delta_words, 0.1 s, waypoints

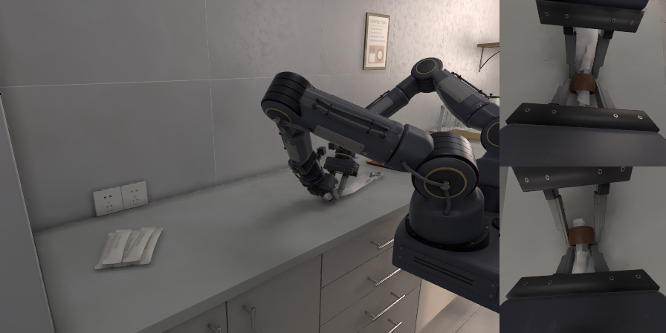R 284 405 1082, -34 87 -36, -73 0 69, 33. L 260 404 1058, 49 70 51, 72 0 -69, 45. Base. Camera 430, -1 27 96, 100 3 0

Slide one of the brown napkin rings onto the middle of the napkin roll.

R right 0 tipaway 0 open 26 L up 1 tipaway 0 close 10 B500500500
